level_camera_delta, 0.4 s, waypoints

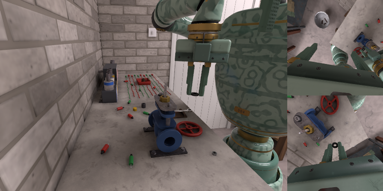R 131 121 361, -1 100 0, 96 1 -28, 18. L 198 -21 174, 0 100 0, -48 0 87, 110. Base. Camera 334, 0 35 94, 100 0 0

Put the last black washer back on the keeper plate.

R445506537500451499491 L500500500 B500500500
